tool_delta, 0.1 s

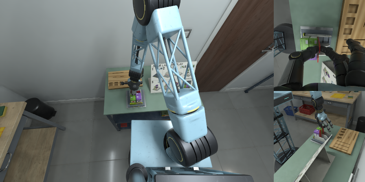R -36 909 516, -11 99 6, -8 -6 99, 0, tips 0 -11 174, 30 94 176, 0 9 177, -30 95 176. Base. Camera 1069, 0 87 49, 100 0 0

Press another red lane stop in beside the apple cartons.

R500499500500499500500t500525486i500501500m500459474r500500500 B500500500
